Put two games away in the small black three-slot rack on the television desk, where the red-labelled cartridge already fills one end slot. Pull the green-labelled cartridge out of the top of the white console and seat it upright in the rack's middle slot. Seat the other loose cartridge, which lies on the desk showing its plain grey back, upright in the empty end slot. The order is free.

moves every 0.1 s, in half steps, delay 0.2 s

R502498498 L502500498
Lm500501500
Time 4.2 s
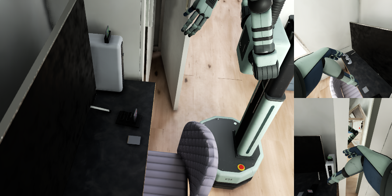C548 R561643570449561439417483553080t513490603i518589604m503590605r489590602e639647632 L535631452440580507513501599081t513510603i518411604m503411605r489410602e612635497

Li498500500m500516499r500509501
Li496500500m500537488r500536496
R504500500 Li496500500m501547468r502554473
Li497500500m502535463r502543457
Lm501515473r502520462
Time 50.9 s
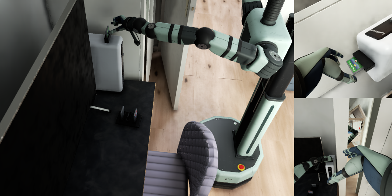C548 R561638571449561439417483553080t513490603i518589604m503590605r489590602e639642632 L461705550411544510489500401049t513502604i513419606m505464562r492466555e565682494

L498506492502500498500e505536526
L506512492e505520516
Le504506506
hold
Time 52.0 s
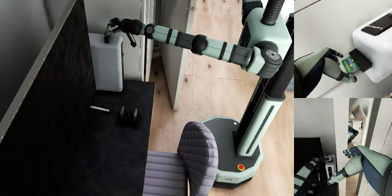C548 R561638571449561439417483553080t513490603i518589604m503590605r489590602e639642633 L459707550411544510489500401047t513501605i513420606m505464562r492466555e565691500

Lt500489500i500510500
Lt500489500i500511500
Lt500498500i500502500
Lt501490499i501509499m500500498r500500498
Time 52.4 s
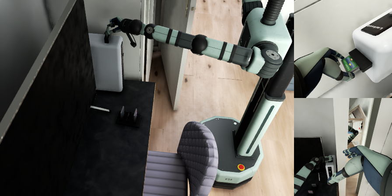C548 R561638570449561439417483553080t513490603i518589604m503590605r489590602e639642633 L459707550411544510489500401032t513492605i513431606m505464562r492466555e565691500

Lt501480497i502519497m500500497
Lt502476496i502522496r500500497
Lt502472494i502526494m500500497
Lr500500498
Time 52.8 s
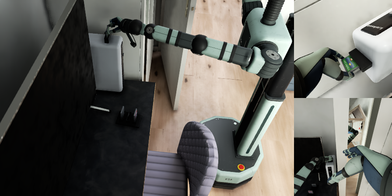C548 R561638570449561439417483553080t513490603i518589604m503590605r489590602e639642633 L459707550411544510489500401030t513490604i513432605m505464559r492466553e565691500

Li503526494m500500497r500500498
L508498498r500500498
hold
Lm500500498r500500498
hold
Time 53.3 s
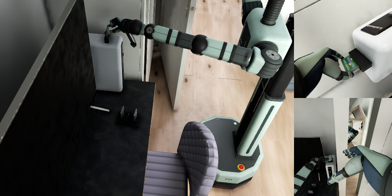C548 R561638570449561439417483553080t513490603i518589604m503590605r489590602e639642633 L459707550411544510489500401030t513490605i513432605m505464556r492466550e565690499

hold
R502496498 L508498498m500499498r500499498
R504486498e498488498 L508486498e500490502
R504470498e498472498 L506470498e500476504
R504458498e496458500 L506456498e500464504
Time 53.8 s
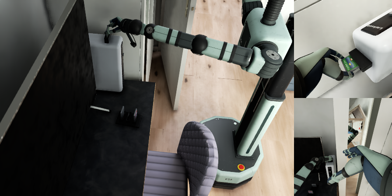C548 R561637571449561439417483553080t513490603i518589604m503590605r489590602e639641632 L459707550411544510489500401030t512490605i513432605m505463554r492465548e565689499

R504456498e496456500 L508454496r500499499e500458500
R502466498e496466500 L508464496e500466500
R502482498e496482500 L506482496e500484498
hold
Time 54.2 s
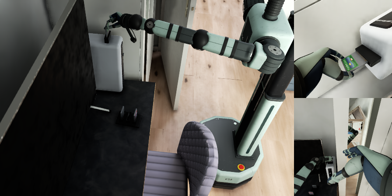C548 R561629571449561439417483553080t513490603i518589604m503590605r489590602e639633632 L459698550411544510489500401030t512490605i514432605m505463553r492464547e565681500

hold
hold
R504498496 L508496496
Lt503475495i501524495
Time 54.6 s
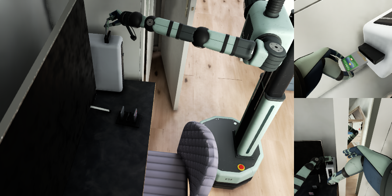C548 R561628571449561439417483553080t513490603i518589604m503590605r489590602e639632633 L458697550411544510489500401030t512490605i514432605m505463553r492464546e565681500

L512498491t503479496i501521496
L521498487t502481497i501519497
L529494481t501483498i502517498
L533496482t500484498i501515498
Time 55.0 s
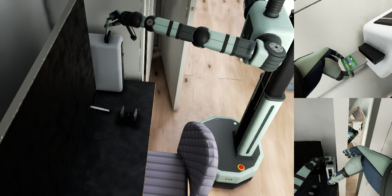C548 R561628571449561439417483553080t513490603i518589604m503590605r489590602e639632633 L459697550411544510489500401031t514490605i512432605m505463553r492464546e564674492

L531496486t500485498
L541496480i501514498e507470444
L561494469t500486498e516458419
L578490458i502513499e525450409
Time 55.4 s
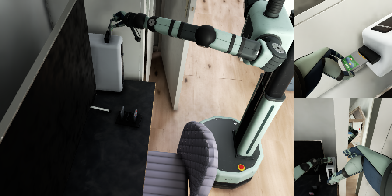C548 R561628570449561439417483553080t513490603i518589604m503590605r489590602e639632632 L465696546411544510489500401031t514491605i512431605m505463553r492464546e566665480

L592490449t499487499e533452406
L593500441
L575526434500504498500
L548554429
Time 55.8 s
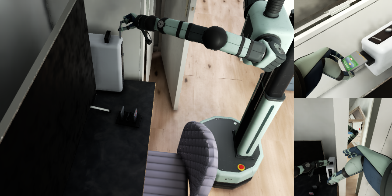C548 R561628570449561439417483553080t513490603i518589604m503590605r489590602e639632632 L481695537410543510490500401031t513490604i512431605m505463553r492464546e573655459

L520574427500504498500
L502584428502504500500
L496588430502506500500
L498588430e498562460
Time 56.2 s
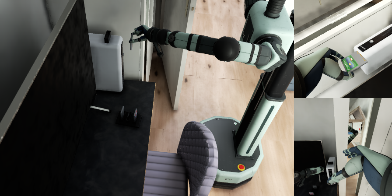C548 R561628570449561439417483553080t513490603i518589604m503590605r489590602e639632632 L489706523411544512487501401031t513491605i513431605m505463553r492464546e576660446

L498584430500504500500
L498584428500504500500
L496584430502504500500
L497584432502504500500
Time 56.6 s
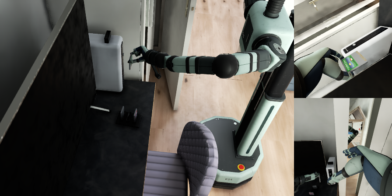C548 R561628570449561439417483553080t513490603i518589604m503590605r489590602e639632632 L488724508411544515484501401031t512491605i513431605m505463553r492464546e577672438

L497586432500504500500
L497586434500504500500
L497592444
L498592458500502502500
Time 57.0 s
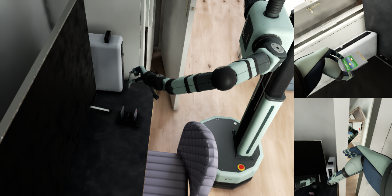C548 R561628570449561439417483553080t513490603i518589604m503590605r489590602e639632633 L487743494412544518481502402031t512491605i513431605m505463553r492464546e576684435

L501582478500502502500
L502562496
L502534502
L502512502
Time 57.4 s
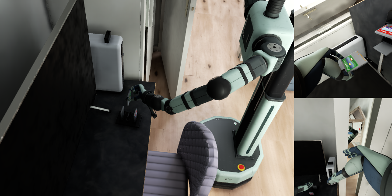C548 R561628570449561439417483553080t513490603i518589604m503590605r489590602e639632632 L487761486412543519480502402031t512491605i513431605m505463553r492464546e575697439

hold
L504498502
hold
hold
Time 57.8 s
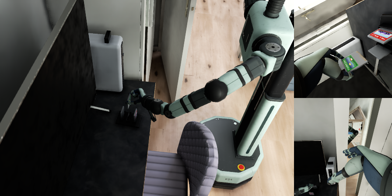C548 R561628570449561439417483553080t513490603i518589604m503590605r489590602e639632632 L487764486412543519480502402031t512491605i513431605m505463553r492464546e574699439

L502498500
hold
L502498502
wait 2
L502498502
R504504500e498506500 L502504502e502512498
R504518500e498520500 L502518502e502526498
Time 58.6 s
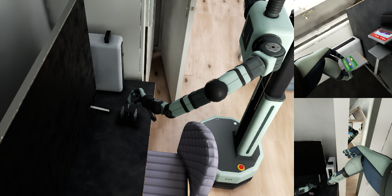C548 R561628570449561439417483553080t513490603i518589604m503590605r489590602e639632633 L487764487412543519480502402031t512491605i513431605m505463553r492464546e574699440

R502534502e498536500 L504534500e502540500
R502542502e498544500 L502540500e498546502
R502540502e498542498 L502538500e500542500
R504528500e498530498 L502524502e500530502
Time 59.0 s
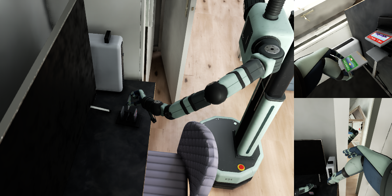C548 R561633570449561439417483553080t513490603i518589604m503590605r489590602e639638633 L487769487412543519480502402031t512491605i513431605m505463553r492464546e575706439

R504510500
hold
hold
L502500500
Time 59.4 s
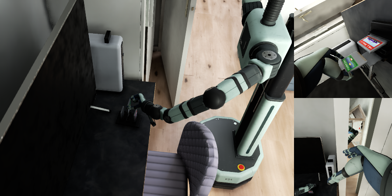C548 R561638570449561439417483553080t513490603i518589604m503590605r489590602e639642632 L487774487412543519480502402031t512491605i513431605m505463553r492464546e575709439

hold
hold
hold
hold
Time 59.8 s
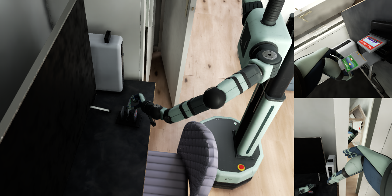C548 R561638570449561439417483553080t513490603i518589604m503590605r489590602e639642632 L486774487412543519480502402031t512491605i513431605m505463553r492464546e575709439

hold
L502500500
hold
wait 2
L502520502500500498500
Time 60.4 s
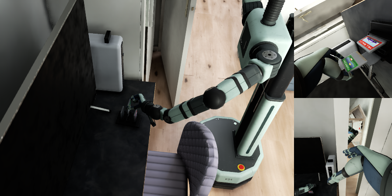C548 R561638570449561439417483553080t513490603i518589604m503590605r489590602e639642632 L486774487412543519480502402031t512491605i513431605m505463553r492464546e575710439

L502542502498500496500
L502550502
L502540502
L502526500
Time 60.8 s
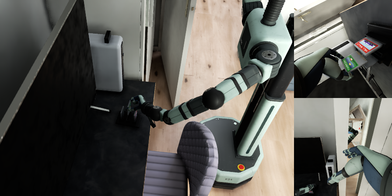C548 R561638570449561439417483553080t513490603i518589604m503590605r489590602e639642632 L486781487413545519480502402031t512491605i513431605m505463553r492464546e574715442

L502512500
L502504500
hold
hold
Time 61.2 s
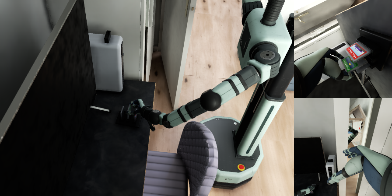C548 R561638570449561439417483553080t513490603i518589604m503590605r489590602e639642632 L486785487413545519480502402031t512491605i513431605m505463553r492464546e574719444

L502498502
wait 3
L504502500
L502506500
L502508500
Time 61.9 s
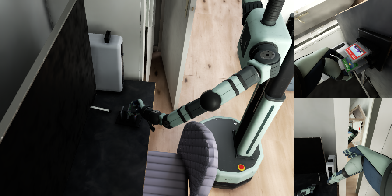C548 R561638570449561439417483553080t513490603i518589604m503590605r489590602e639642632 L486785487413545519480502402031t512491605i513431605m505463553r492464546e574719444

L502508500
L504508500
L502506500
L502504500
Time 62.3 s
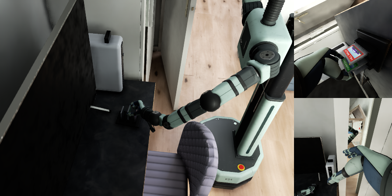C548 R561638570449561439417483553080t513490603i518589604m503590605r489590602e639642632 L486788487413545519480502402031t512491605i513431605m505463553r492464546e574722445

hold
hold
hold
L502504500
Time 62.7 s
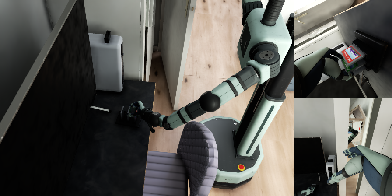C548 R561638570449561439417483553080t513490603i518589604m503590605r489590602e639642632 L486789487413545519480502402031t512491605i513431605m505463553r492464546e574723446

L502510500
L504516502
L504514502t501490499i501509499
L504508502t500497500i500503500
Lt500501500i500499500
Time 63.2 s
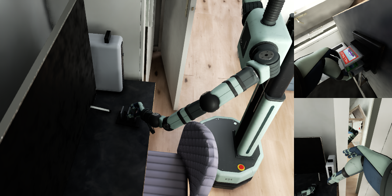C548 R561638570449561439417483553080t513490603i518589604m503590605r489590602e639642632 L486791487413545519480502402031t512491605i513431605m505463553r492464546e575726448

hold
Lt500501500i500499500
L502498500i500499500
Lt500503500i500497500
Lt500506500i500494500m500501503r500501503
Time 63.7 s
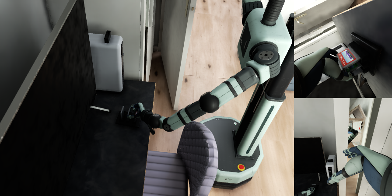C548 R561638570449561439417483553080t513490603i518589604m503590605r489590602e639642632 L487792487413545519480502402035t512493605i512429605m505463553r492464546e575727448

Lt500507500i500493500m500500505r500501504
Lm500500505r500500505
Lt501503500m500500505r500501505
Lm500500504r500501504
